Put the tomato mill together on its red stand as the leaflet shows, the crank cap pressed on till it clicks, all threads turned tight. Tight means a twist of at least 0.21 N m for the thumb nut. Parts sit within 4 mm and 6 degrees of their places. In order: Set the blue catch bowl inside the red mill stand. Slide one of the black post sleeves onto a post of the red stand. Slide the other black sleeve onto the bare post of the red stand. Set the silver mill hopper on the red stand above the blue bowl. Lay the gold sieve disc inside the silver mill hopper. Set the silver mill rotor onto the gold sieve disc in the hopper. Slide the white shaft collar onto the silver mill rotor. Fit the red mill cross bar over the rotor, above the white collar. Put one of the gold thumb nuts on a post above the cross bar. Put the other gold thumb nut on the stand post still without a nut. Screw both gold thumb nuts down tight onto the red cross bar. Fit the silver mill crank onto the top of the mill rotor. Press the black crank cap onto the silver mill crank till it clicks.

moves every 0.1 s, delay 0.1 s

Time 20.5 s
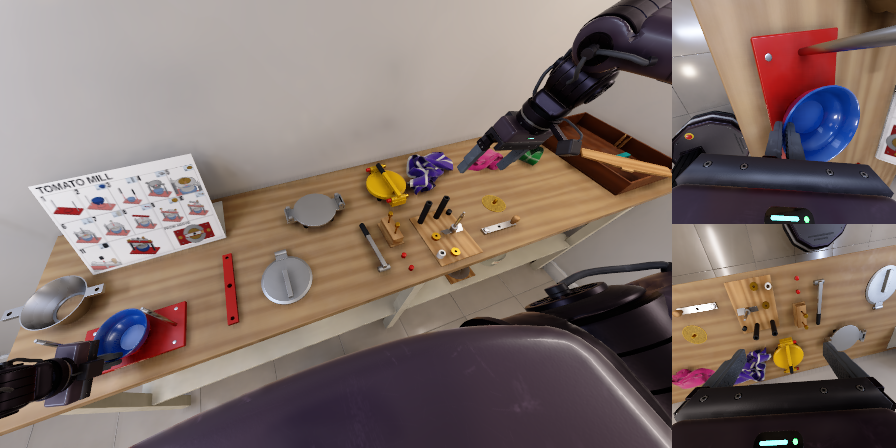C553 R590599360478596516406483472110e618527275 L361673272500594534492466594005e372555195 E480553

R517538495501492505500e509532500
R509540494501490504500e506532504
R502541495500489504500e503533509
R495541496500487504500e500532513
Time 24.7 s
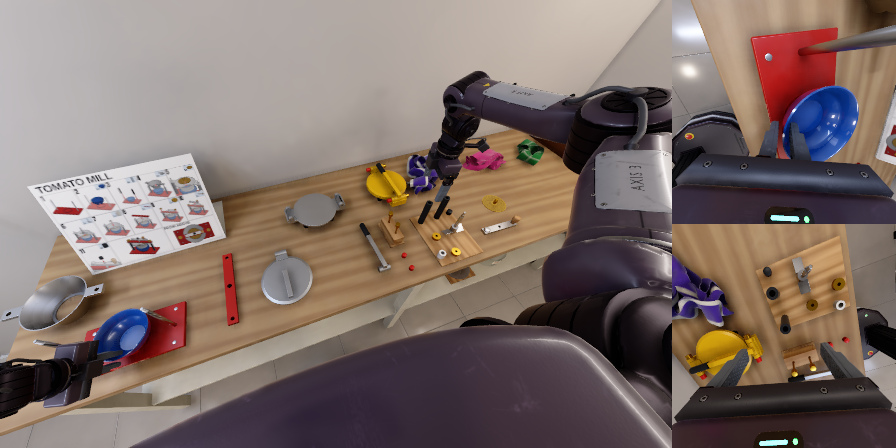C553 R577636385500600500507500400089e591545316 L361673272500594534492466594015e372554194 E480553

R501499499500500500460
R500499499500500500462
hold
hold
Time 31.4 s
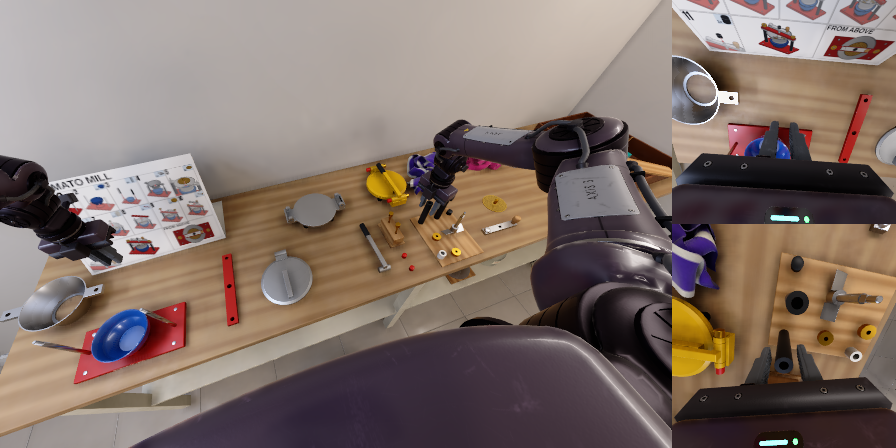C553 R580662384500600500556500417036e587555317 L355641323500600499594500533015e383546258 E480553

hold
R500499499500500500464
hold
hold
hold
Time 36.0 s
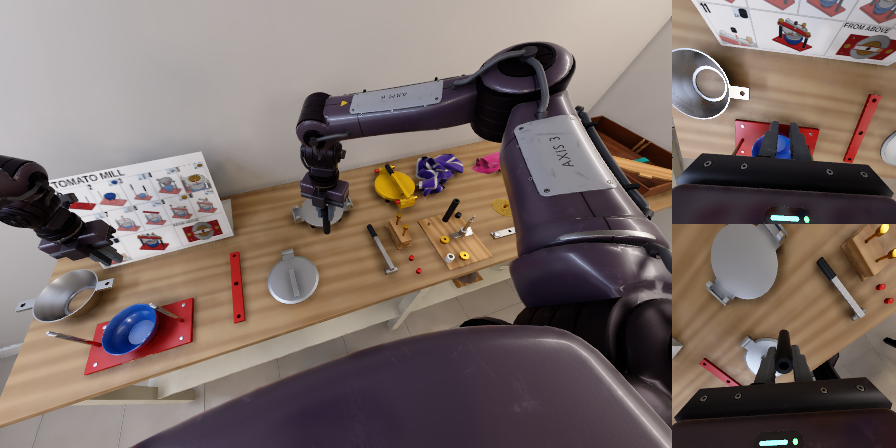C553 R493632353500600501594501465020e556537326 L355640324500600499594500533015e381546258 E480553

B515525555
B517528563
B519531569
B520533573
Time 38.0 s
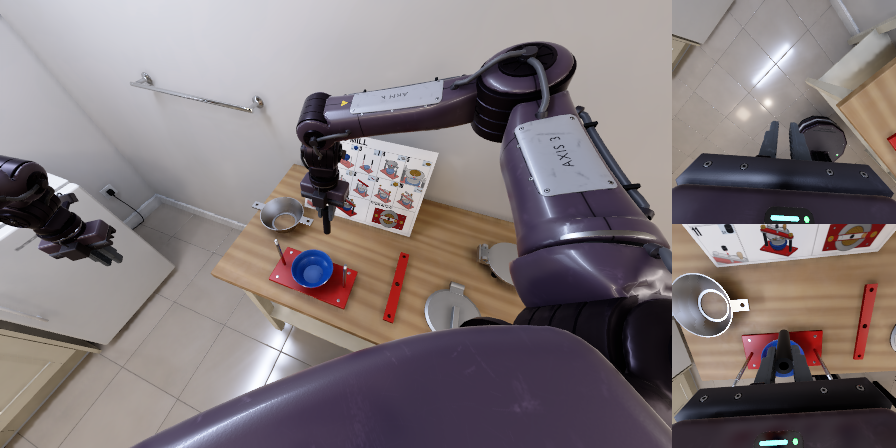C553 R493632353500600501594500465020e557537325 L355641323501600499594500533015e383546258 E480553

R481491492
R471486488e471492499
R463484485500501500500e463486496
R458484483e459489494
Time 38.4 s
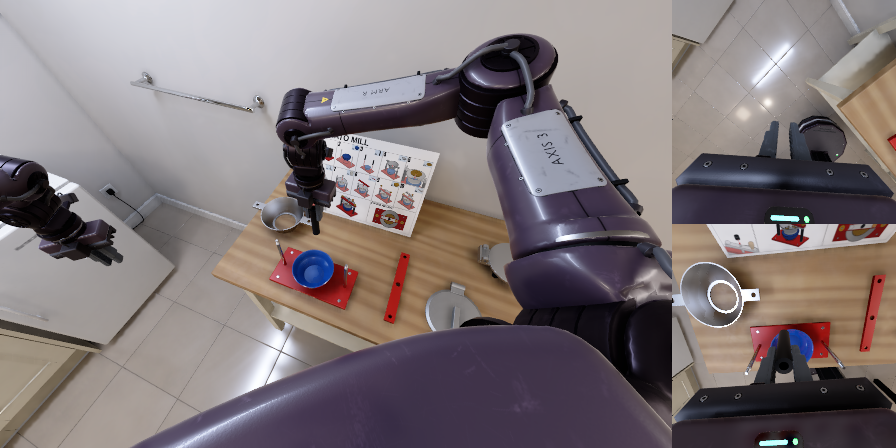C553 R481627348501600500593500464020e547533325 L355641323501600499594500533015e383546258 E480553

R456484482e456490491
R458487484e458491489
R464491486500501501500e462496489
R474495489
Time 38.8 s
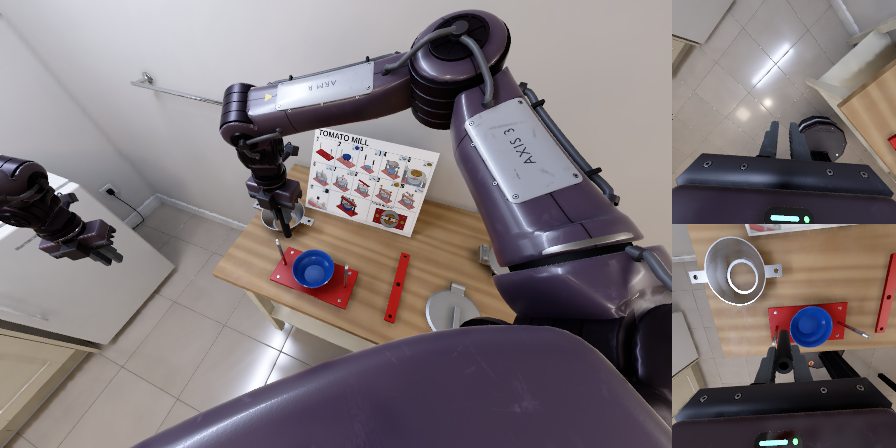C553 R462622342501600500593499463020e531529321 L356641324501600500594499533015e384546258 E480553

R484497493
R493499496
hold
hold
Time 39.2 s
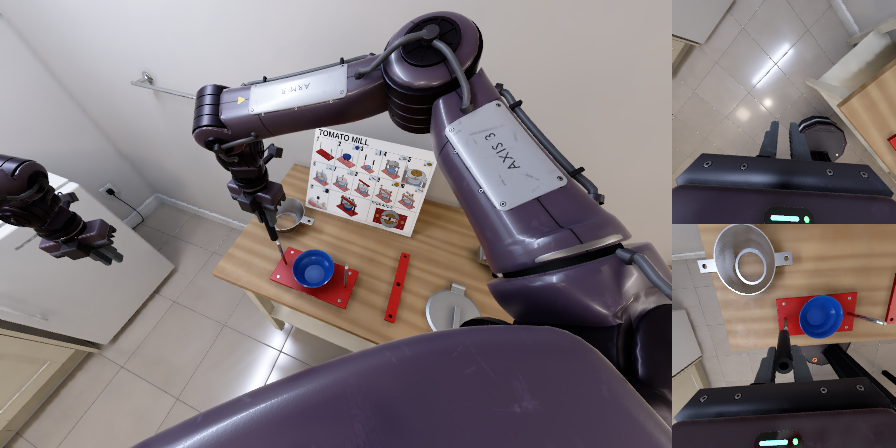C553 R457621340500600500593500463020e526530319 L356641324501600500594500533015e384546258 E480553

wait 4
R503499499
hold
hold
hold
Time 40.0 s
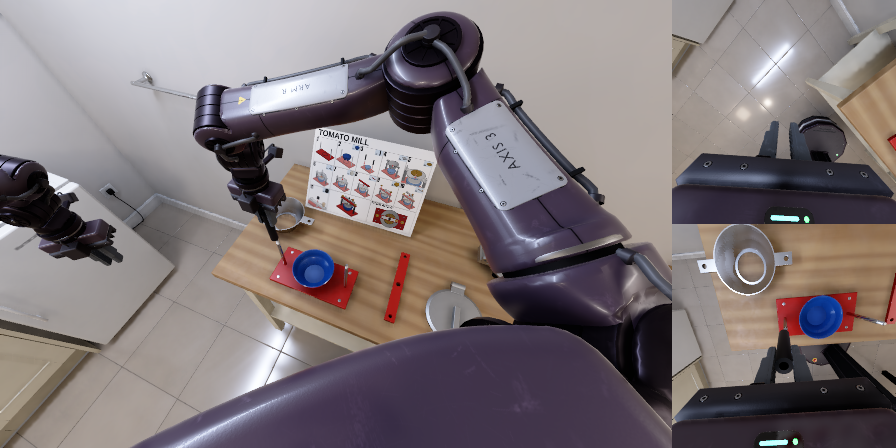C553 R457621340500600500593500463020e527530320 L356641324501600500594500533015e383546258 E480553

R503500499
R505500499
R505501499
R504503499
R502504499
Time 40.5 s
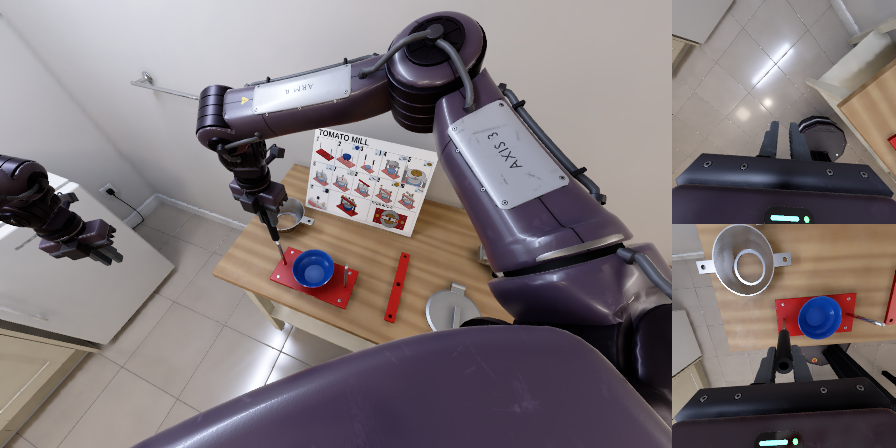C553 R458622340500600500593500463020e528530320 L356641324501600500594500533015e384546258 E480553

R501505499
R501505499
R502505499
R502504499
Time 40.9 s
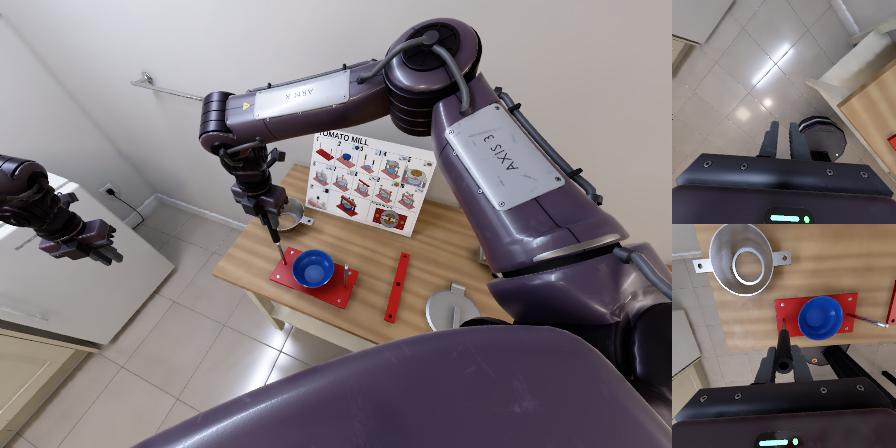C553 R458625340500600500593500463020e527531320 L356641324501600500594500533015e384546258 E480553

R502505499
R502505499
R502505499
R502505499
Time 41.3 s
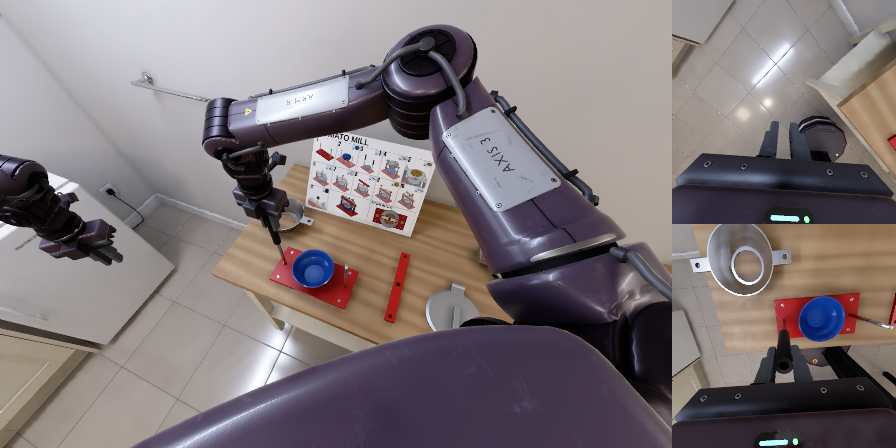C553 R458627340500600500593500463020e527533321 L356641324501600500594500533015e383546258 E480553

R502505499
R502504499
R502504499
hold
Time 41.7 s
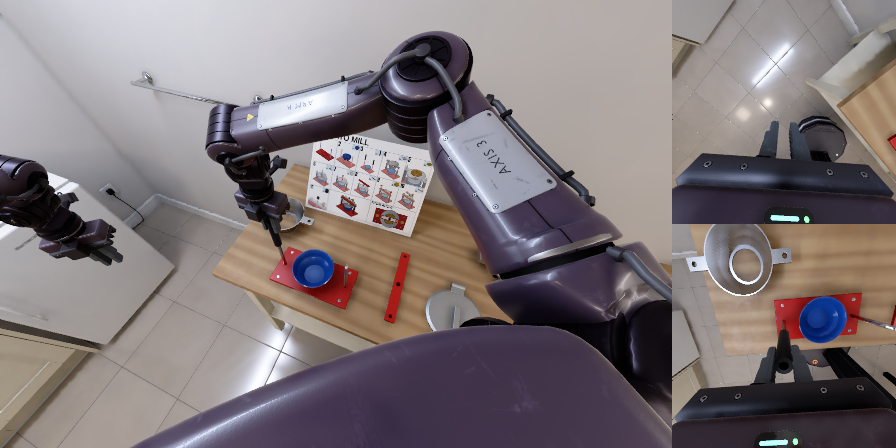C553 R458629340500600500593500463020e527534321 L356641324501600500594500533015e384546258 E480553

hold
hold
R501510499
R501523499
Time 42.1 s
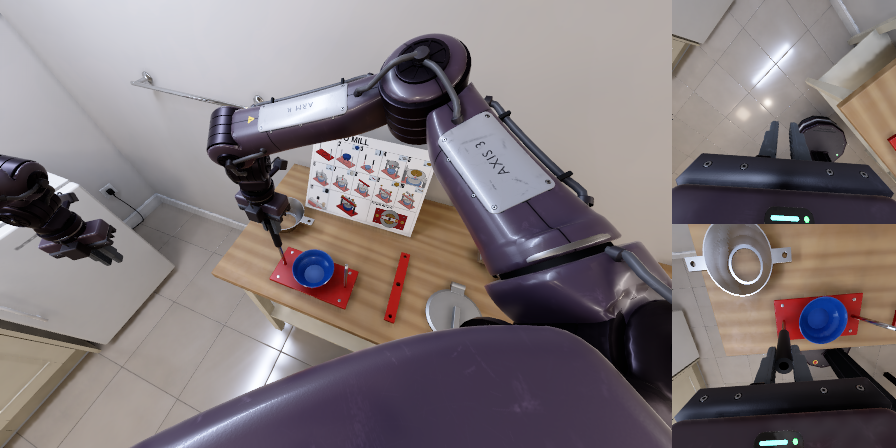C553 R458630341500600500593500463020e526535321 L356641324501600500594500533015e384546258 E480553

R502533499
R502538500500501500500
R502540499
R502539499500500500500
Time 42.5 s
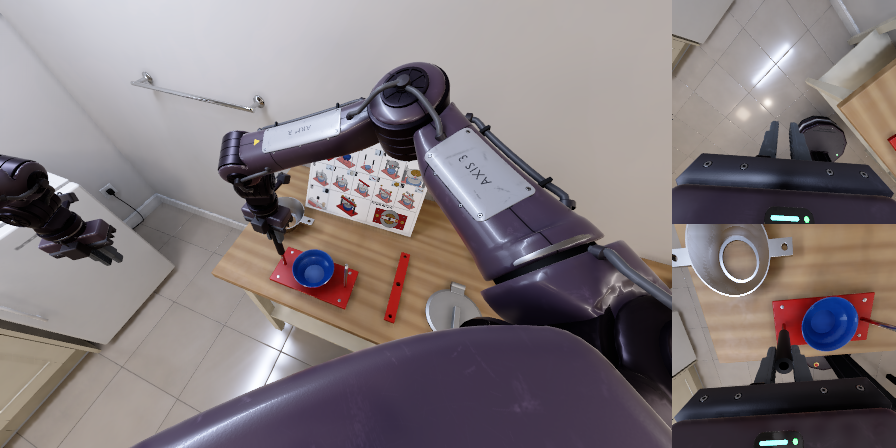C553 R458646341500600500593499462020e523545321 L356641324501600500594500533015e384546258 E480553

R502534499e487521497
R501526499
R501516499
R502508499
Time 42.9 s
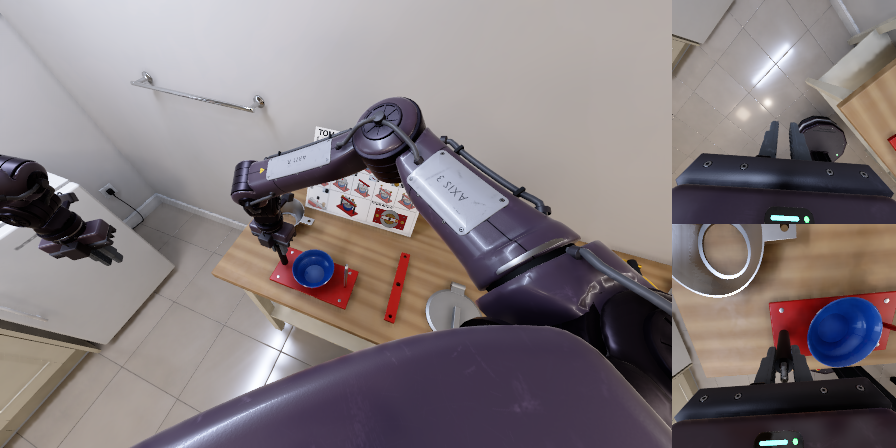C553 R458660341501600500593499462020e520552320 L356641324501600500594500533015e384546258 E480553

R502503499
hold
hold
hold
R502500499500500500516
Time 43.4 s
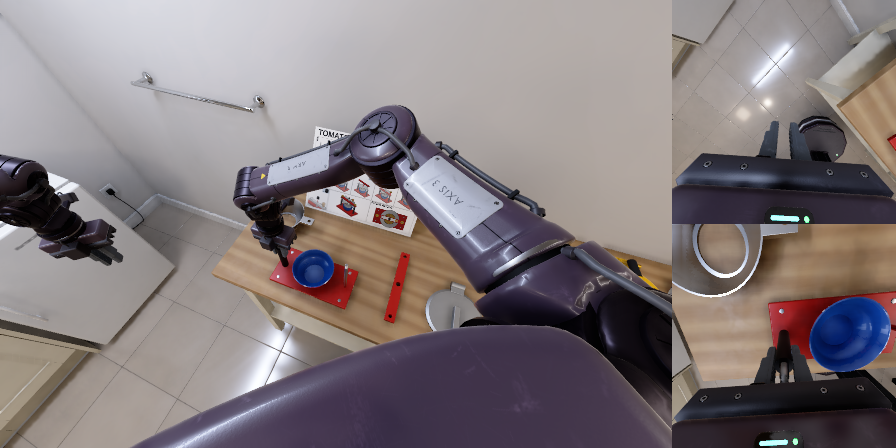C553 R458661341500600500593500463020e520553320 L356641324501600500594500533015e384546258 E480553

hold
hold
hold
hold
hold
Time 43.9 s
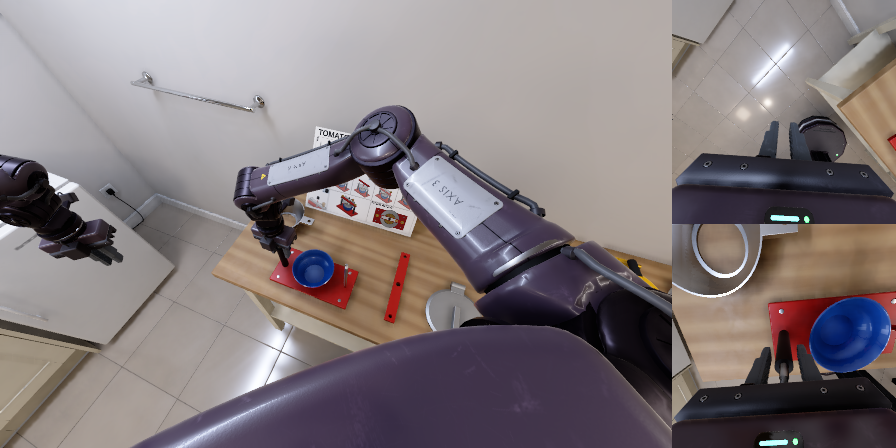C553 R458662341501600500593499463036e520553320 L356641324501600499594500533015e384546258 E480553

R502493499
R502483499
R501471499
R501463499
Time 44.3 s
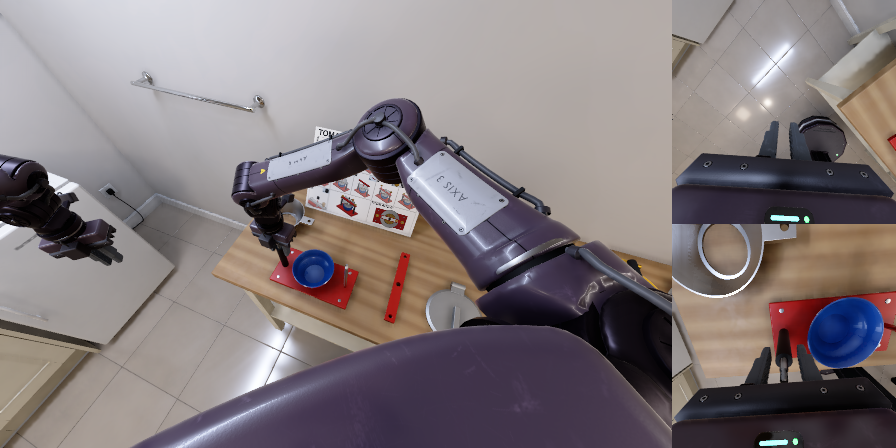C553 R458655340500600500593500463036e522549321 L356641324501600500594500533015e384546258 E480553

R504459500
R508459500
R519468504
R537483509500498500500e530484507
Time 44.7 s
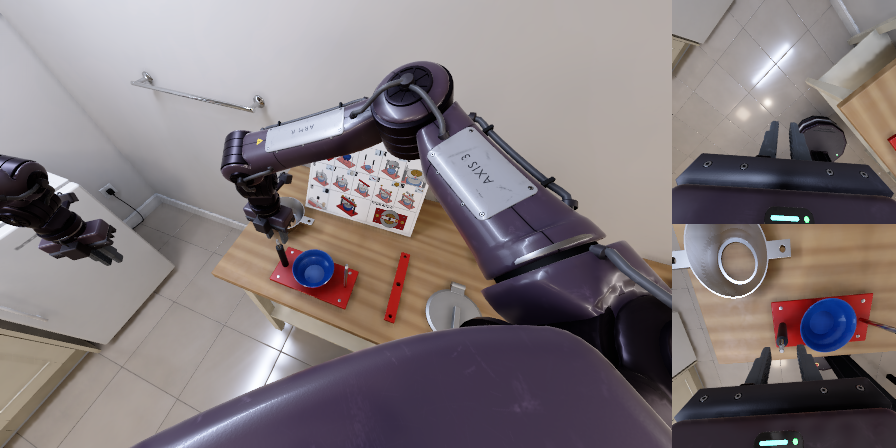C553 R462638342500600500593500463036e529539323 L356641324501600500594499533015e384546258 E480553

R549494513499497500500e538488508
R553498514499497500500e539492506
R552499514500497500500
R551499513500497500500
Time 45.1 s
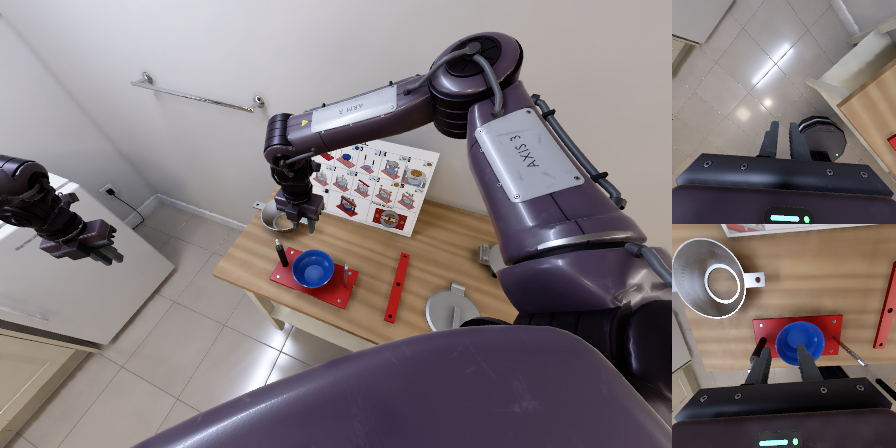C553 R483637347500600500594500467036e547534325 L356641324501600499594500533015e383546258 E480553

R551499512500497500500
R551500513500497500500
R551500513500498500500
R551500513500498500500e535507495
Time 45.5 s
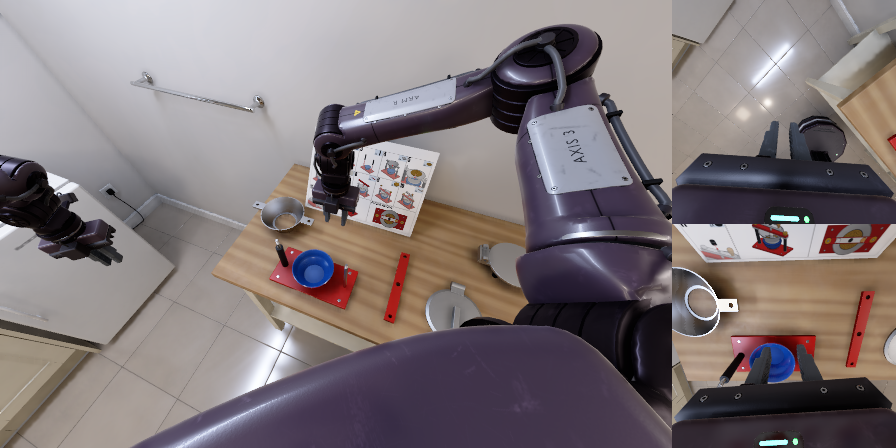C553 R506637353500600500596500471036e566533323 L355641324501600500594500533015e383546258 E480553

R551501514500497500500e535508493
R552502514500497499500e533511492
R551503513500497499500
R551506513500498500500
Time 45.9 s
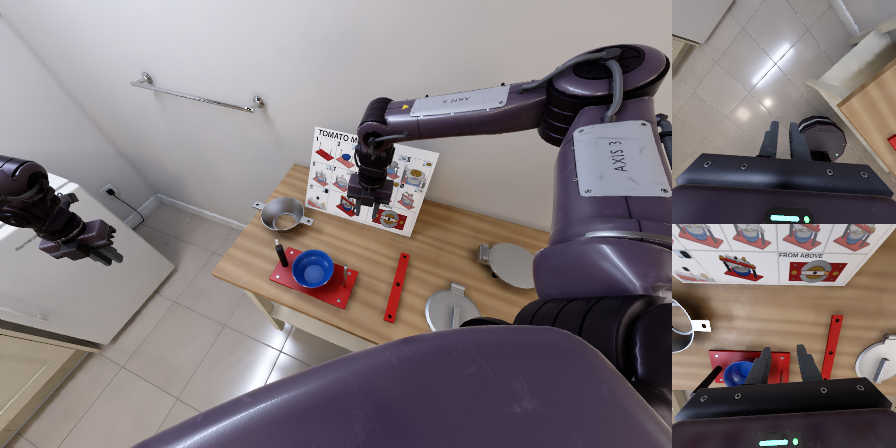C553 R528638359500600499597500475036e582537319 L355641324501600499594500533015e383546258 E480553

R550507513500498500500
R549509512500497500500e520513491
R546511512501497500500
R543511511501498500500e515513492
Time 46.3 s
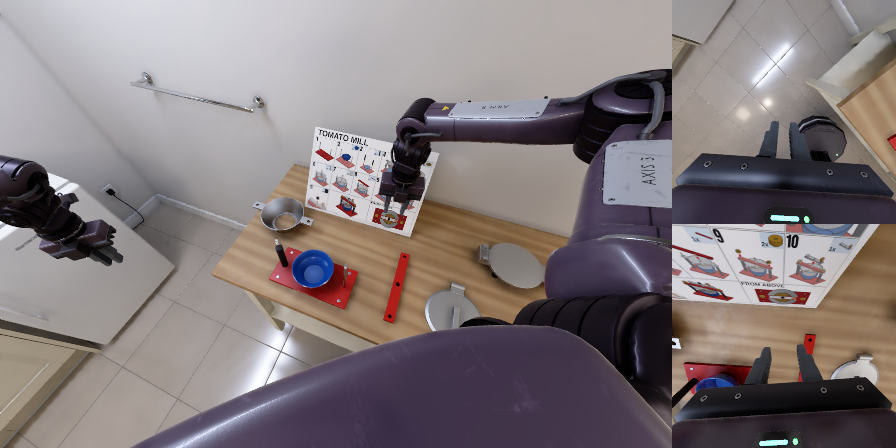C553 R549642365500600500598500479036e593541313 L355641324501600499594500533015e383546258 E480553

R535508509e508512496
R524505506500499499500
R513503503
R505501500
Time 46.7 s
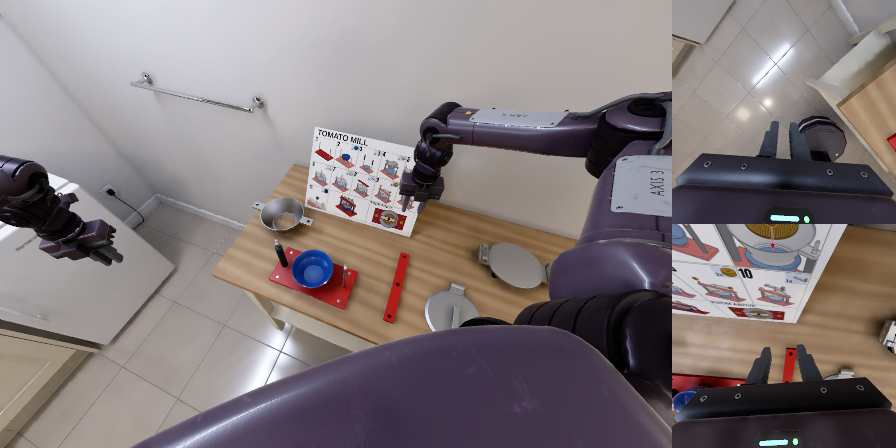C553 R560646369500600500598500481036e596544311 L355641324500600499594500533015e383546258 E480553

hold
hold
hold
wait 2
R498499498
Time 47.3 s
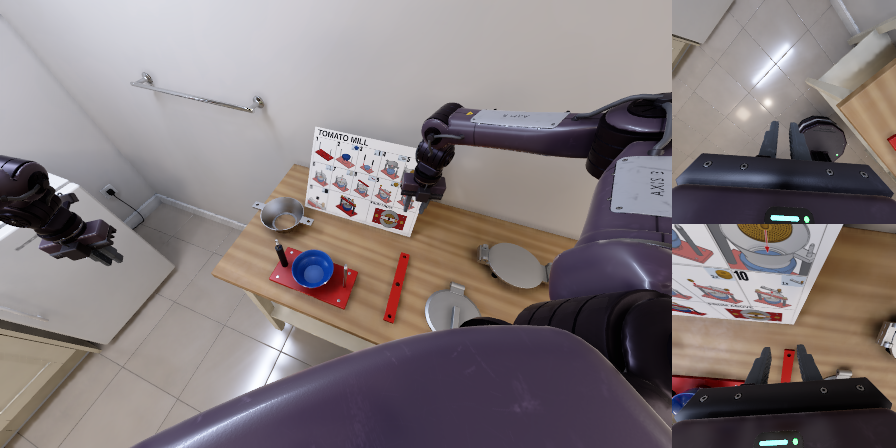C553 R561646369501600500598499481036e596544311 L355641324500600499594500533015e383546258 E480553

hold
hold
hold
B499499497
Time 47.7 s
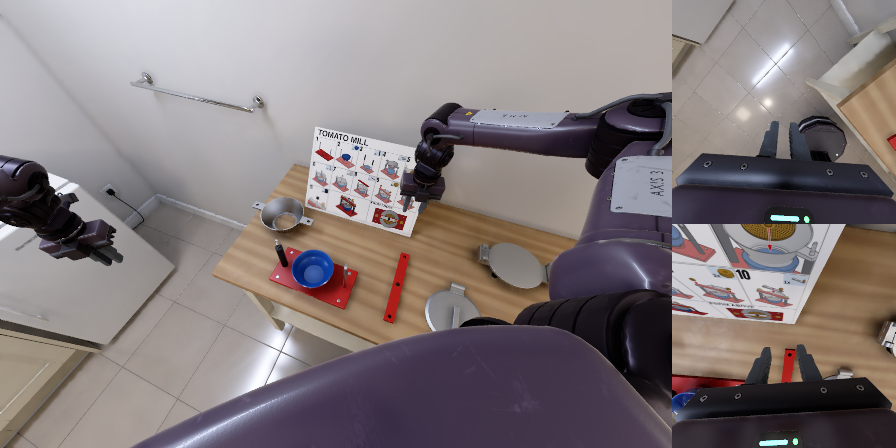C553 R560645369501600500598499481036e596544311 L355641324501600499594500533015e383546258 E480553

B498495489
B496489477
B493484465
R505501500500500501500 B491480454
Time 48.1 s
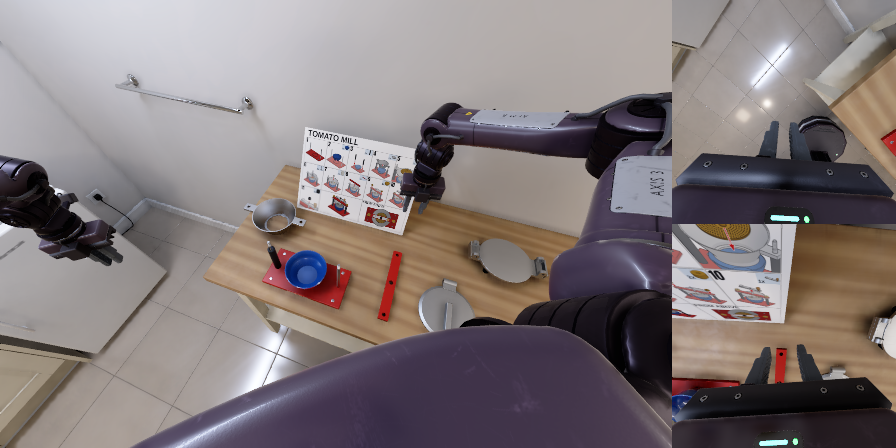C553 R561645369501600500598499481036e599544311 L356642324501600500594499533015e385546258 E480553

R505500499 B489476444
B487472437
B485469431
B485468427
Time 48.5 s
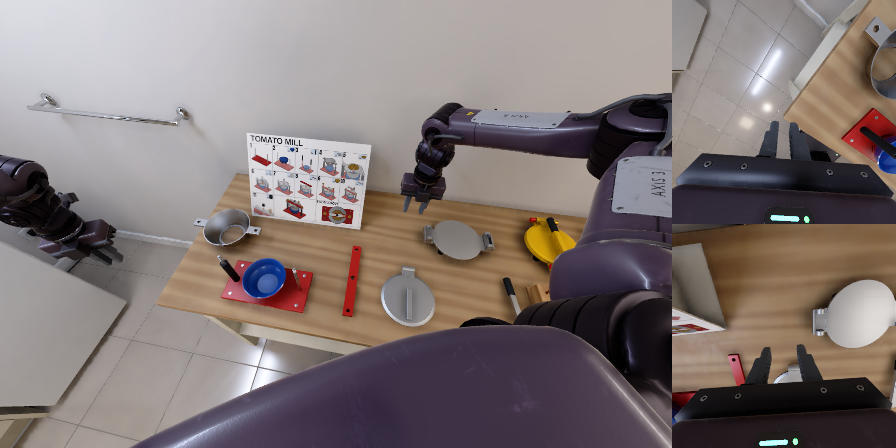C554 R560645368500600500598500481036e597544310 L355641323501600499594500533015e383546257 E480553

B484467425
B484467424
B484468426
B485470429
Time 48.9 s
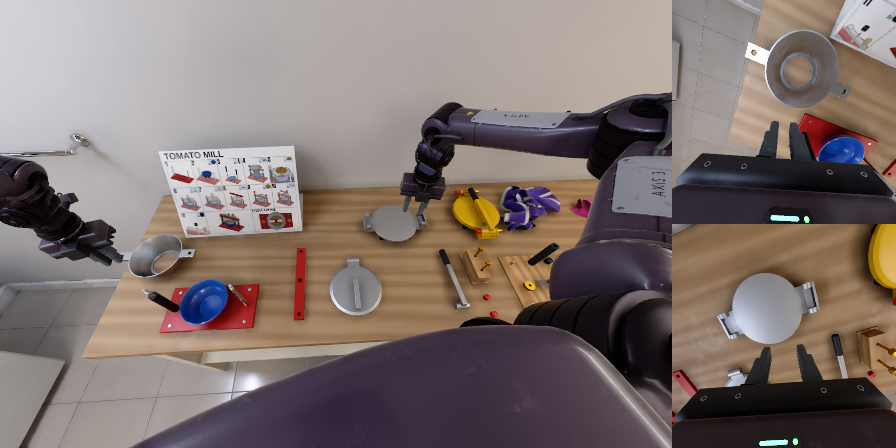C554 R560645368500600500598500481036e596544310 L355641323500600499594500533015e382546257 E480553

B487472435
B488475442
B490479451
B492483462
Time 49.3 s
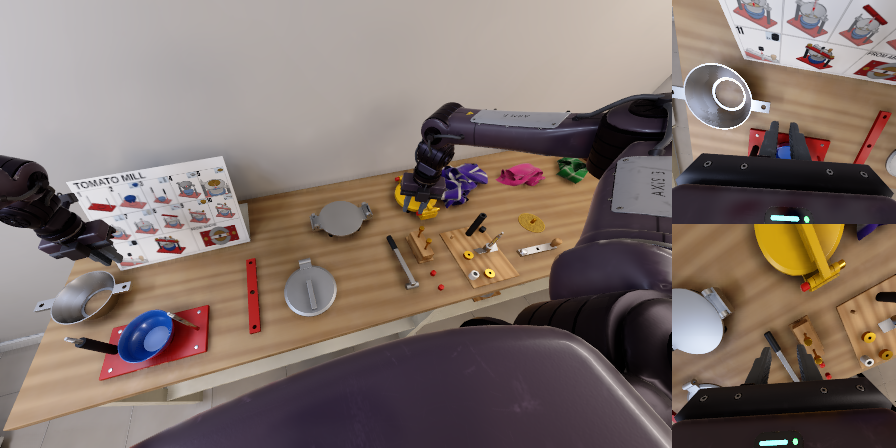C553 R560646368500600500598500481036e595544311 L355641323500600499594500533015e382546258 E480553

B495488473
B497493484
hold
hold
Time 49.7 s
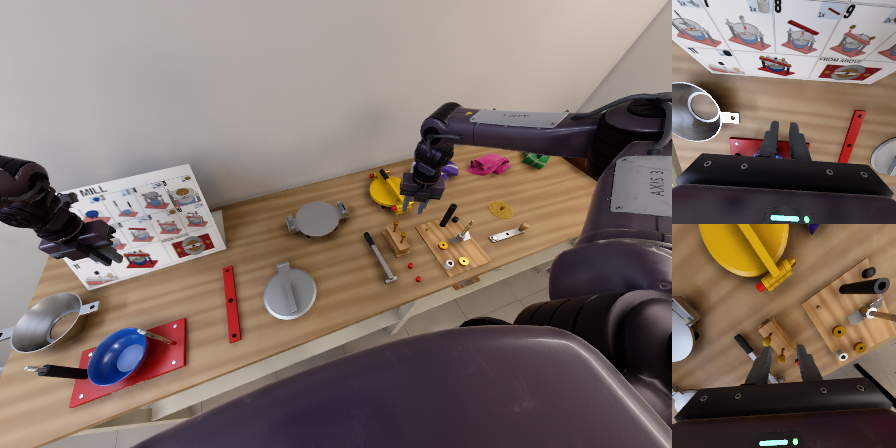C553 R559646369500600500598500481036e595544311 L355641323500600499594500533015e382546258 E480553

hold
hold
hold
hold
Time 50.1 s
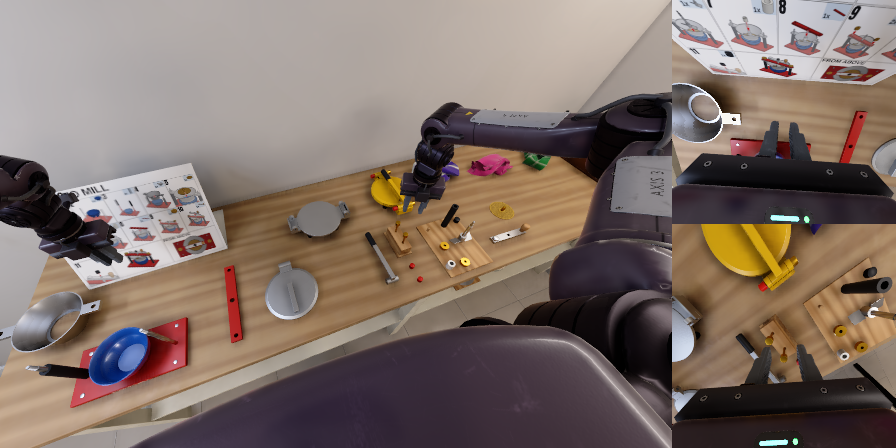C553 R560645369500600500598500481036e597544311 L355641324501600499594500533015e383546258 E480553

hold
hold
hold
R508499501
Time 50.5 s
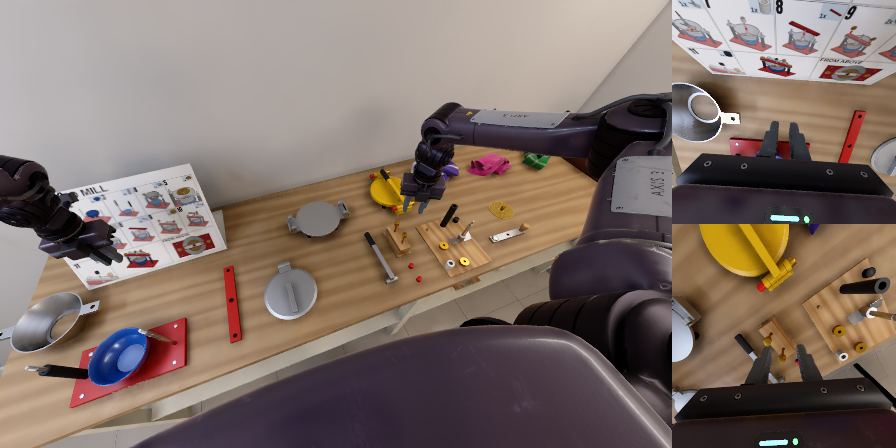C553 R560645369500600500598500481036e596544311 L355641324500600499594500533015e383546258 E480553

R519499505
R530500508
R537502511
R541504512e501508500
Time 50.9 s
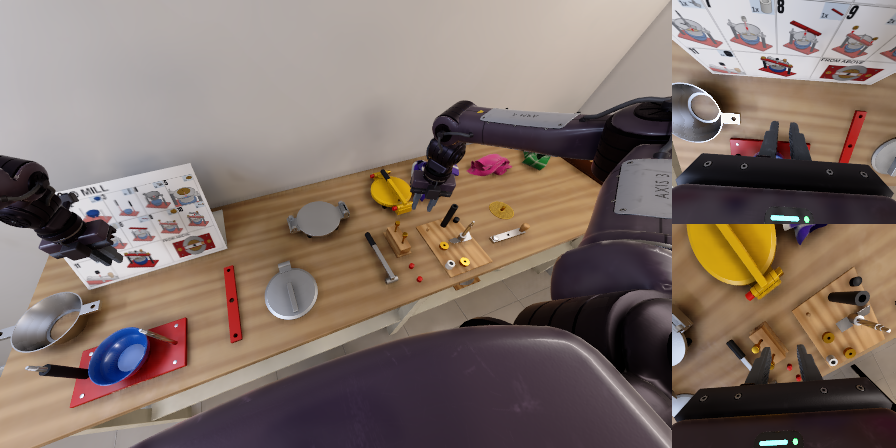C553 R572646372500600500598500481036e599545310 L355641324501600499594500533015e383546258 E480553

R544504513500499500500
R544505513
R543505513
R539505512e489512509 L500499498
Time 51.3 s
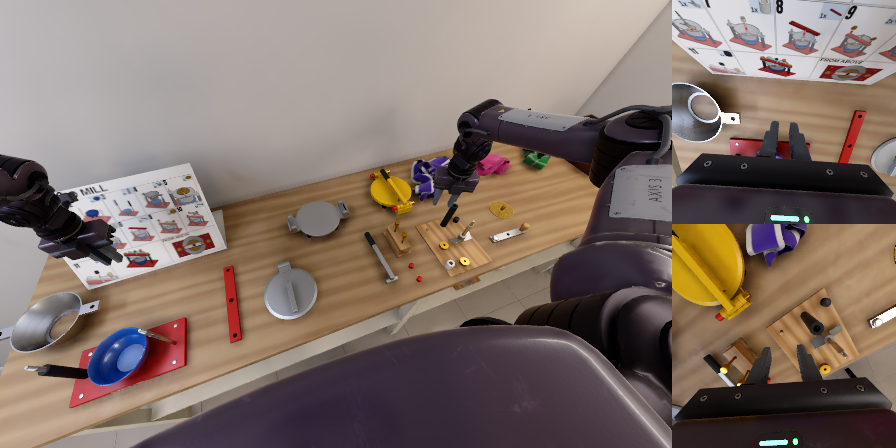C553 R591648379500600499598500482036e598548310 L355641324500600499594500533015e383546258 E480553

R532504509
R524503506
R516501504
R507500500
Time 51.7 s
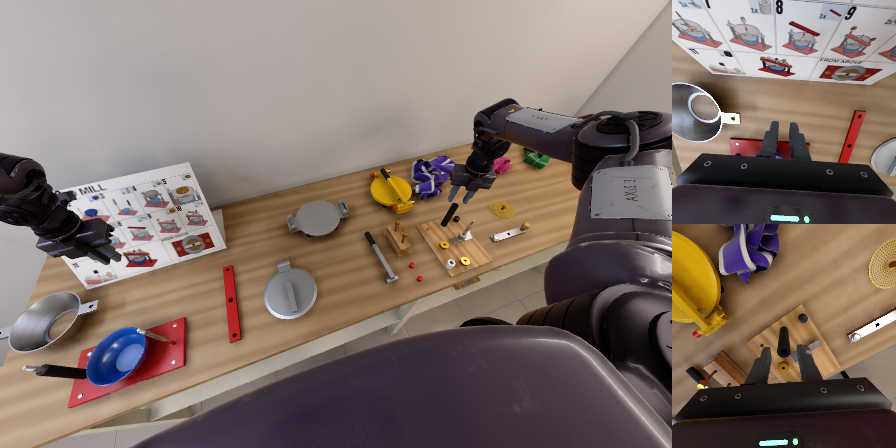C553 R603649382500600499598500482036e594551313 L355640324500600499594500533015e382545258 E480553

hold
hold
hold
hold
R499499498
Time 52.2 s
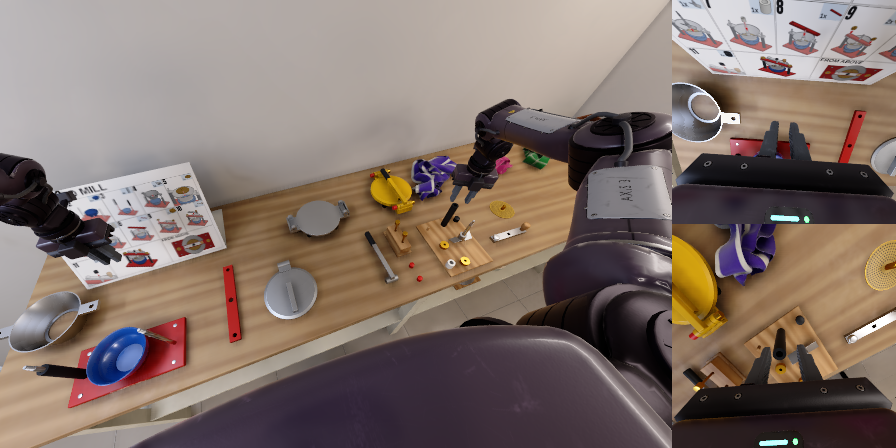C553 R603649382500600500598500482036e595551313 L355640324500600499594500533015e383546258 E480553

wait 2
R499498498
hold
R499500497
R496505495501499500500
R493511494e501511500
R495518495e495514504
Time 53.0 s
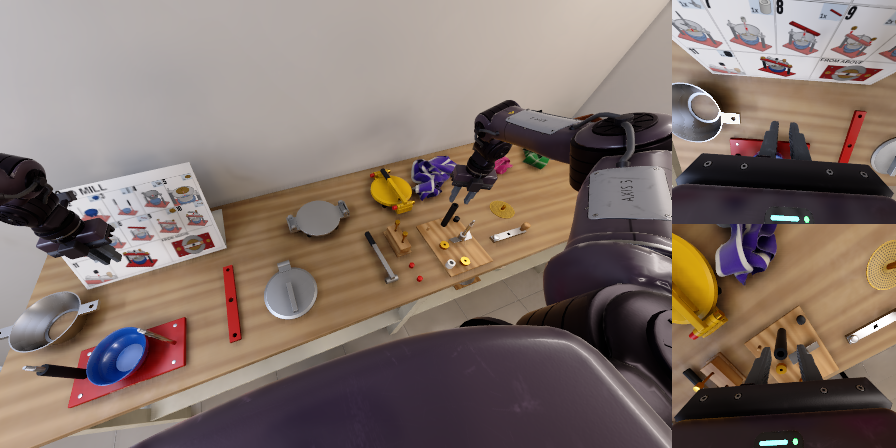C553 R602651382500600500598500483036e596553312 L355640324500600499594500533015e383546258 E480553

R498523497
R499519499
R500513499
R499506498
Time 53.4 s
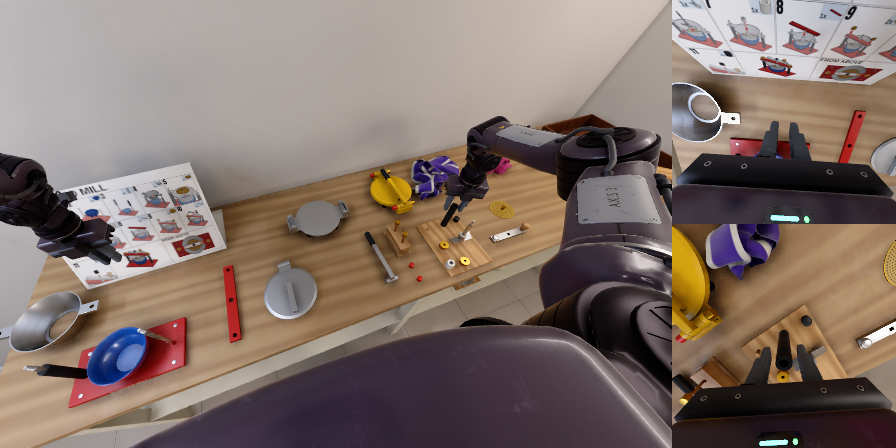C553 R601660381500600500598500483036e593557313 L355640324500600499594500533015e383546258 E480553

hold
hold
hold
R500491498
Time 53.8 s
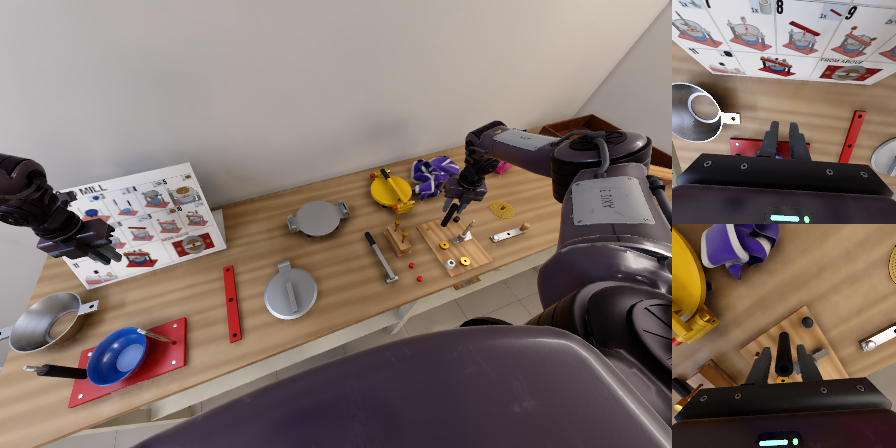C553 R601661381500600500598500483036e593558313 L355640324500600499594500533015e383546258 E480553

R499483498
R499478498
R500476498
R500479498
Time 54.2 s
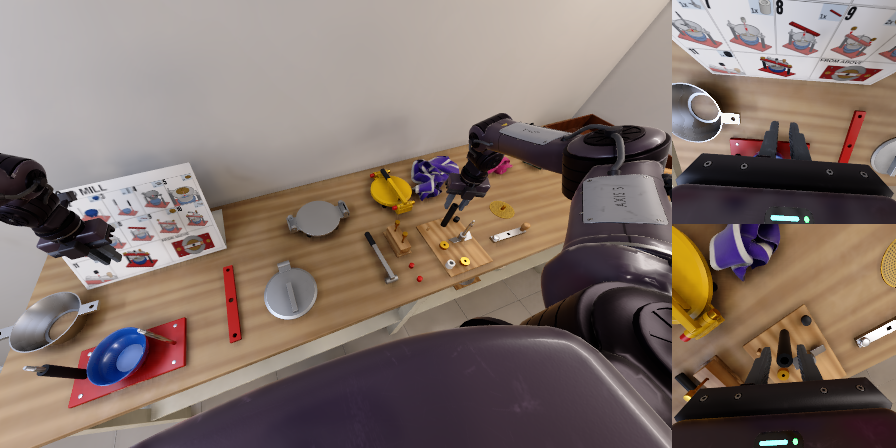C553 R601654381500600501598500482036e596553311 L355640324500600499594500533015e383546258 E480553

R499485498
R499492498
hold
hold
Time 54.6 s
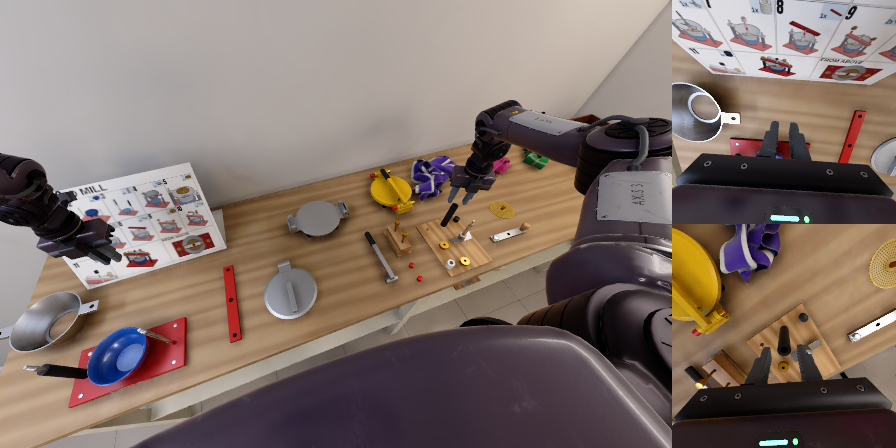C553 R601649381500600500598500483036e597552311 L355640324500600499594500533015e383546258 E480553

hold
R499507496
R499515494
R499520495
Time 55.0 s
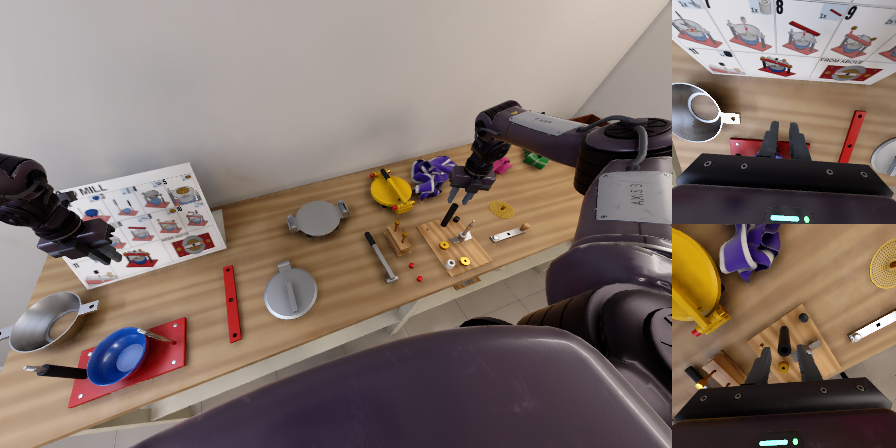C553 R601652381500600500598500482036e597553311 L355640324500600499594500533015e383546258 E480553

R499521498
R499518499
R499512499
R500505498
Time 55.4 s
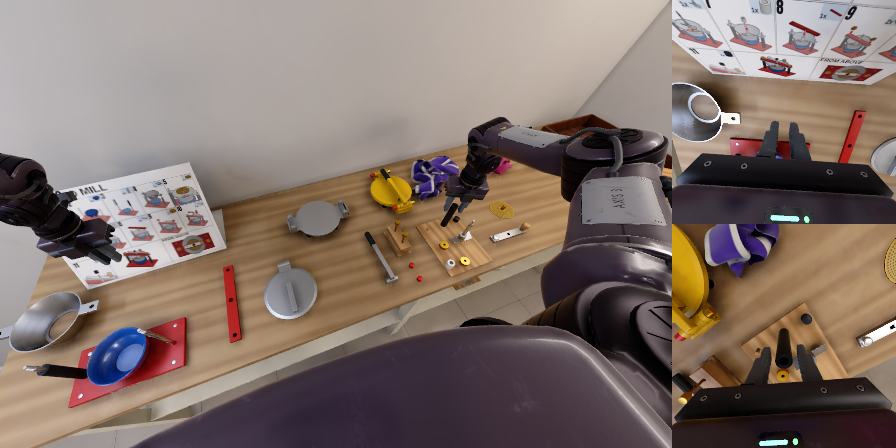C553 R601661380500600500598500483036e595557312 L355640324500600499594500533015e383546258 E480553

hold
hold
hold
R499499498
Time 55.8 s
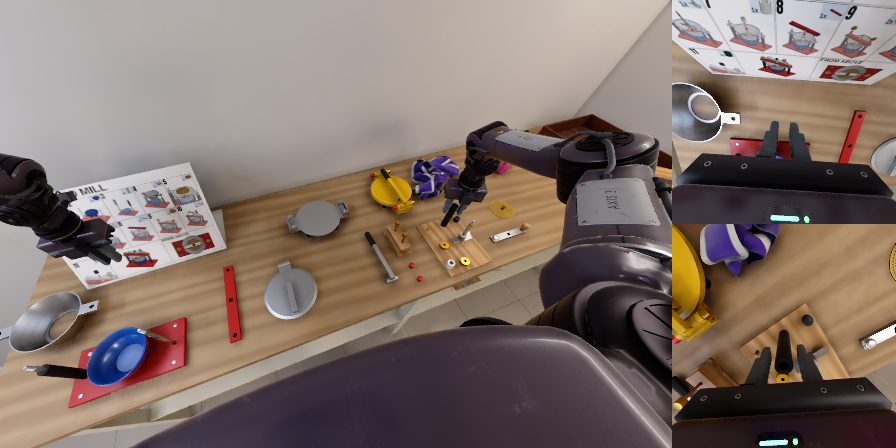C553 R601661380500600500598500483036e595558312 L355640324500600500594500533015e383546258 E480553

hold
R499499498500500500464
hold
hold
hold
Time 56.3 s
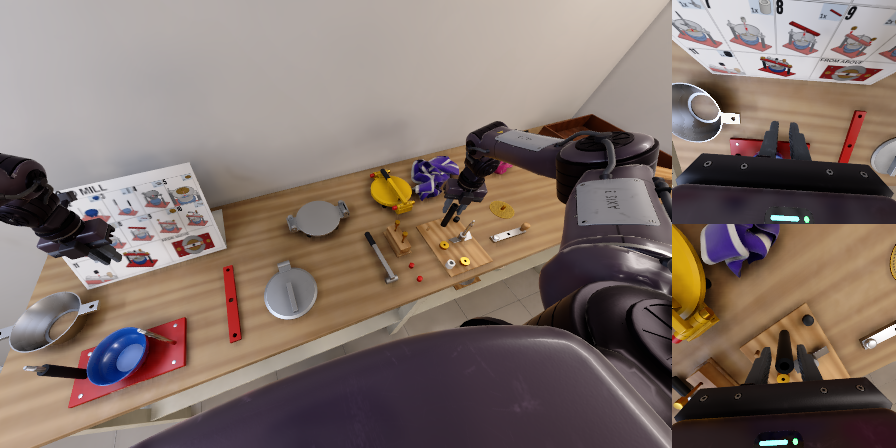C553 R601662380500600500598500483023e595558312 L355640324500600499594500533015e383546258 E480553

hold
hold
R500496498
R500492498
R500487498
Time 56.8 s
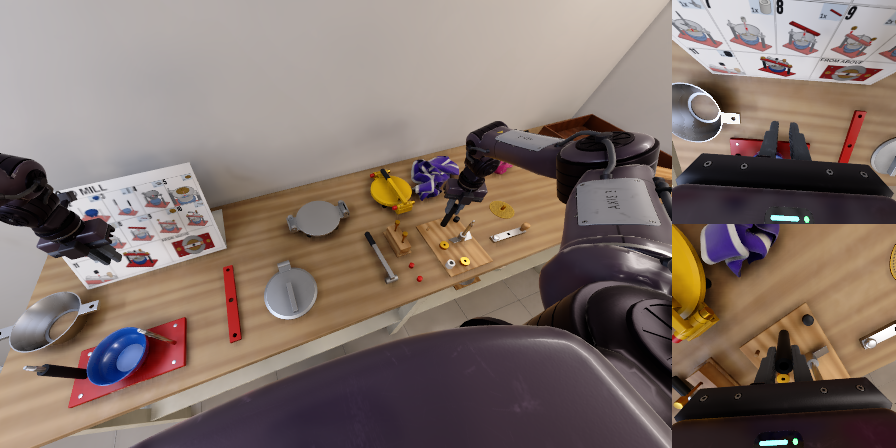C553 R601661380500600500598500483020e595557312 L355640324500600499594500533015e383546258 E480553

R499481498
R494475496
R486469491
R477466486
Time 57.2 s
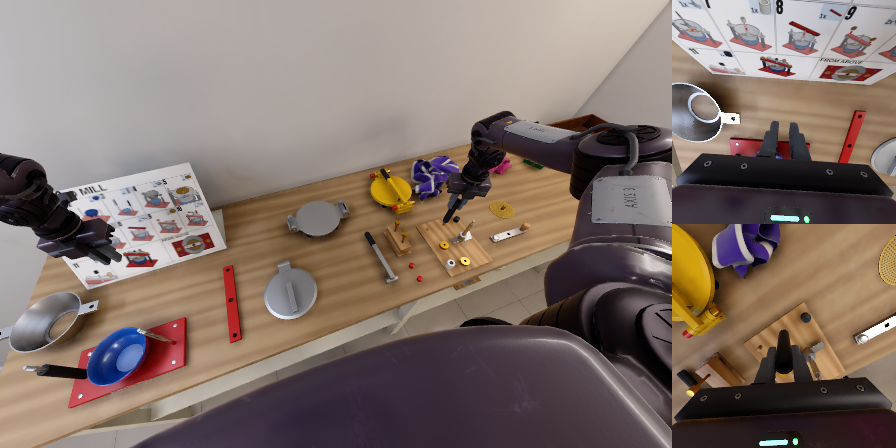C553 R599652379500600501598500482020e600552308 L355640324500600499594500533015e383546258 E480553

R469465481
R462467478
R459471478
R457477477e501491498
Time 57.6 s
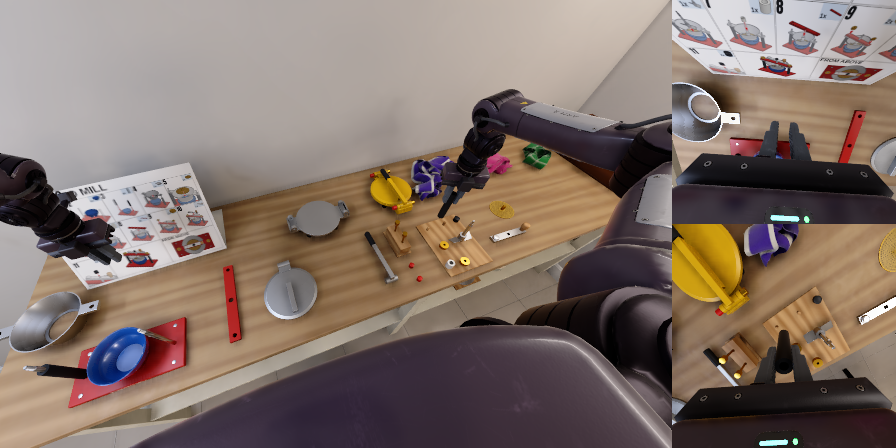C553 R585638372500600501598500483020e606547303 L355640324500600499594500533015e383546258 E480553

R455484475
R454490474
R453495474e492494508
R453498474e488490511
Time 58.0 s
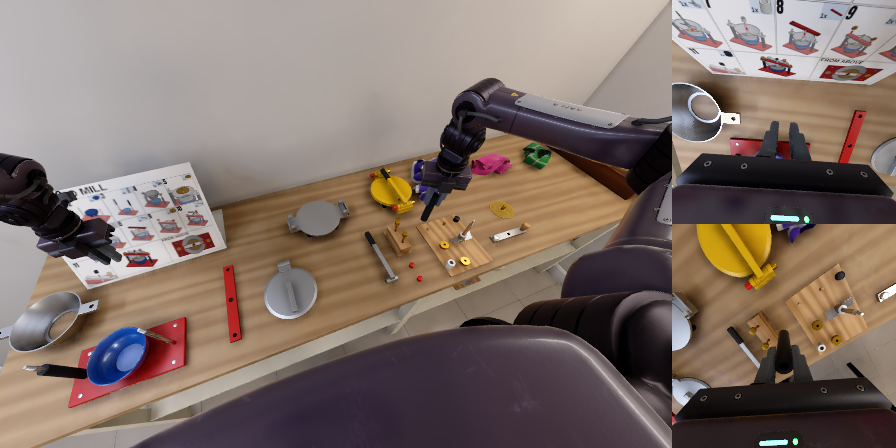C553 R565631362500600501598500482020e606545303 L355640324501600499594500533015e383546258 E480553

R453499474
R453499474
R453499474e479489517
R453499474e474488519
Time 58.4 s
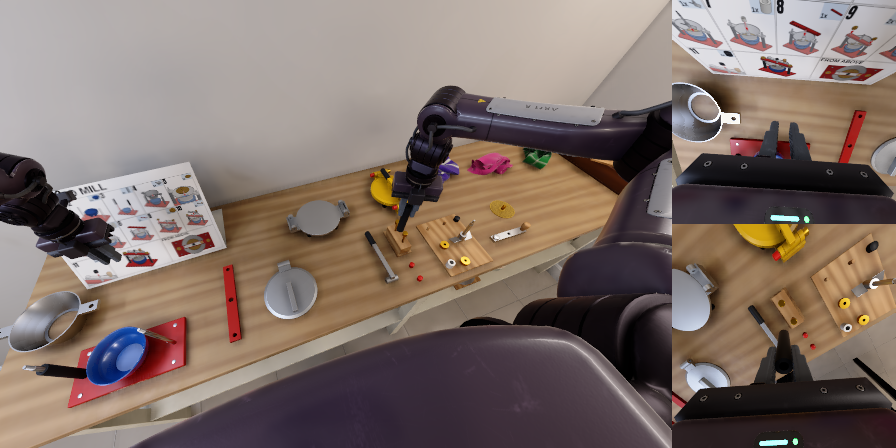C553 R544631351500600500598500482020e599541309 L355639324501600499594500533015e383545258 E480553

R454499474e473492519
R454500474500501501500
R453499474e465492519
R454499474e460488518
